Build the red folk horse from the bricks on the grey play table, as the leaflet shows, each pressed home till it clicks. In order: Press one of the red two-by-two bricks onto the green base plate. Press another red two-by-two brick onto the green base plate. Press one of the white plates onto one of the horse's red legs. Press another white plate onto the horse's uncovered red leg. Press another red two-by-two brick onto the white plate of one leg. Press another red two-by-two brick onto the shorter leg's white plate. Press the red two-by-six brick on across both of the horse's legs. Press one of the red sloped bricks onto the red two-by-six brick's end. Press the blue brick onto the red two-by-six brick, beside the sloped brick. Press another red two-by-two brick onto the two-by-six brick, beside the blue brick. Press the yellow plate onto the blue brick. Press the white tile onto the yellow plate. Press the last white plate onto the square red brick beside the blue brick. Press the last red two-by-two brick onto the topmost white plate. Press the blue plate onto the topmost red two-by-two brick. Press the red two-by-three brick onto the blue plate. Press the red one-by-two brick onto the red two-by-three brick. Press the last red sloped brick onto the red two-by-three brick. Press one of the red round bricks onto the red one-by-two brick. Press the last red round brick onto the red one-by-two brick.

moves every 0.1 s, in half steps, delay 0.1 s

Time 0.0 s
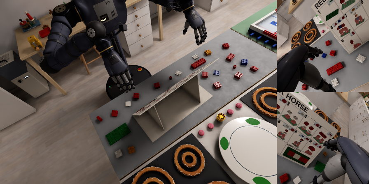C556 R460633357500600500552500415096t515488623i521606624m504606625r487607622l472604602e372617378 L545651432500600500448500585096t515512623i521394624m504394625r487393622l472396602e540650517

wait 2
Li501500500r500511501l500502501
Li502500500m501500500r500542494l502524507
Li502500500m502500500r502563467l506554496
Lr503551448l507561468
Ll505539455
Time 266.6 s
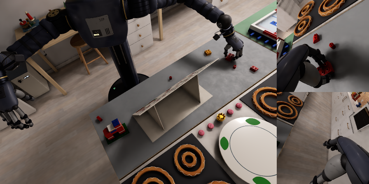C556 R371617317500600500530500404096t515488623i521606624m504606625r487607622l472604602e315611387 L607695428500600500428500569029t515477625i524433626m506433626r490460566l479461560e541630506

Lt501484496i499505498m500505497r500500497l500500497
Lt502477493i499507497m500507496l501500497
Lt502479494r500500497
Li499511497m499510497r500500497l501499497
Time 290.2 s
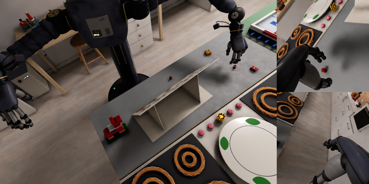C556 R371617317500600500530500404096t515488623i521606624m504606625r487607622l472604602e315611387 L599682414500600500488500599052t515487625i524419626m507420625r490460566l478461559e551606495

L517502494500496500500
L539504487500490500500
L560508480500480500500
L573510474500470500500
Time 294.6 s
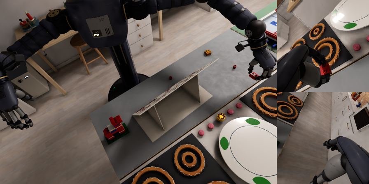C556 R371617317500600500530500404096t515488623i521606624m504606625r487607622l472604602e315611387 L607668366500600500447500585026t514476624i523435626m507433625r490457556l478458551e561609460

L444454419
L444452419
L445452421e498498440
L441454421e494492440
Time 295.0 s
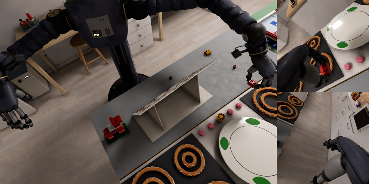C556 R371617317500600500530500404096t515488623i521606624m504606625r487607622l472604602e315611387 L596659350500600500448500585026t514476624i523435626m507433625r490457556l478458551e560610448

Re498498500 L437454424e491490439
L432454431500502500500
L426454436
L421456440
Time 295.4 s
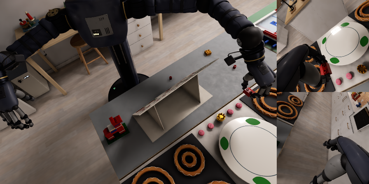C556 R371617317500600500530500404096t515488623i521606624m504606625r487607622l472604602e315611387 L582649334500600500448500586026t514476624i523435626m507433625r490457556l478458551e558608435

L416458447
Re498500500 L411460454e484484456
L406462461e482480460
L403462469500498500500
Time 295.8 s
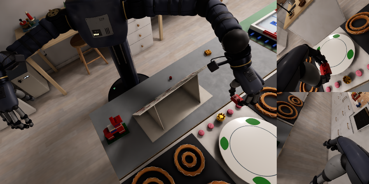C556 R371617317500600500530500404096t515488623i521606624m504606625r487607622l472604602e315611387 L562640324500600500448500586026t514476624i523435626m507433625r490457556l478458551e555605425

L401466473
L400468480
L397470484
L395472486
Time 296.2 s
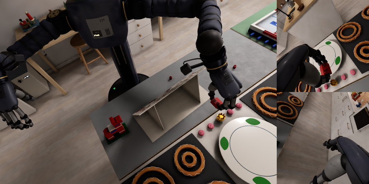C556 R371617317500600500530500404096t515488623i521606624m504606625r487607622l472604602e315611387 L537632319500600500448500585026t514476624i523435626m507434625r490457556l478458551e550602416

L397470486500498502500
L397470486e468474456
L395470486500500500500
L395470488
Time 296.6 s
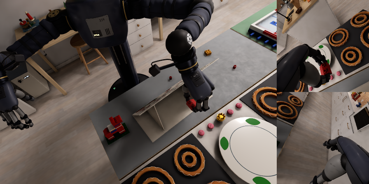C556 R371617317500600500530500404096t515488623i521606624m504606625r487607622l472604602e315611387 L517626316500600500447500585026t514476624i523435626m507434625r490457556l478458551e543597406

L397472488
L397472486
L397472486500498500500
L395478488e439474456
